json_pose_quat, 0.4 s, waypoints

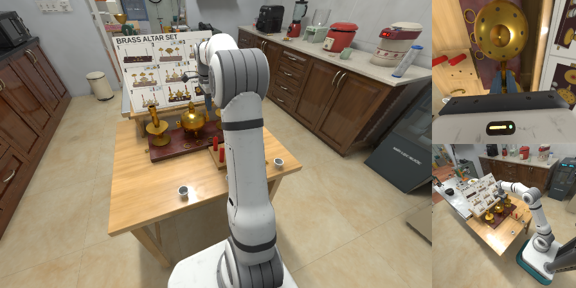R 630 -114 153, 0 -3 -100, 100 -3 0, 9. Base. Head -23 43. Camera 0 118 550, 67 -29 -68, -39 -92 0
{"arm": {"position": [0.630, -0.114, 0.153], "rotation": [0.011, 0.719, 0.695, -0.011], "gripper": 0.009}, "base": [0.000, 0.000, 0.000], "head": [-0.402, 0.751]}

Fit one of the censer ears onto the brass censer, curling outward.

{"arm": {"position": [0.631, -0.114, 0.143], "rotation": [0.012, 0.719, 0.695, -0.012], "gripper": 0.000}}
